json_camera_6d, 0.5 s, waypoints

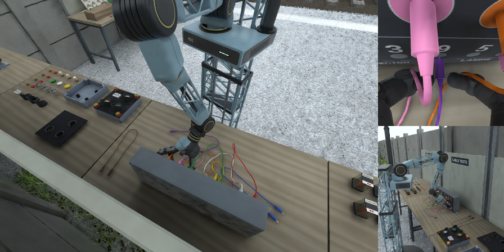R -60 209 851, -44 83 34, -82 -52 22, 16, tips 0 -21 158, 30 125 157, 0 18 160, -30 124 158. Camera 855, -3 -62 -78
{"arm": {"position": [-0.060, 0.209, 0.851], "rotation": [-0.363, 0.177, -0.915, -0.821, -0.525, 0.225], "gripper": 0.016, "thumb": [0.000, -0.021, 0.158], "index": [0.030, 0.125, 0.157], "middle": [0.000, 0.018, 0.160], "ring": [-0.030, 0.124, 0.158]}}

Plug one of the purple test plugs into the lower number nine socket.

{"arm": {"position": [-0.059, 0.211, 0.862], "rotation": [-0.362, 0.180, -0.914, -0.823, -0.522, 0.224], "gripper": 0.001, "thumb": [0.000, -0.014, 0.158], "index": [0.030, 0.125, 0.157], "middle": [0.000, 0.010, 0.160], "ring": [-0.030, 0.126, 0.156]}}
